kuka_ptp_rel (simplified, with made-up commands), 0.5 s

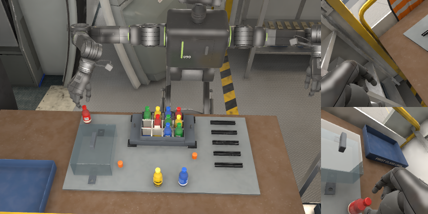R joints 123 92 -95 118 -113 86 -127, 423 -481 132, 5 -3 -100, 87 -50 5, 19, tips 15 23 124, 15 71 126, 6 43 73, -10 40 66, -21 39 60. L joints 138 91 -92 115 89 -87 24, 401 431 212, 6 0 -100, -100 1 -6, 20, tips 15 -22 124, 15 -72 126, 7 -43 74, -10 -40 66, -21 -39 59. Torso joints 205. Base. Camera 1336 -132 1087, -69 -2 -73, -3 100 0

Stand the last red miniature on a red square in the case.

R: PTP_REL {A1 -3.01, A2 1.47, A3 -1.82, A4 0.93, A5 -2.45, A6 -4.09, A7 1.28}
R: GRIP(18.5)
L: GRIP(20.3)
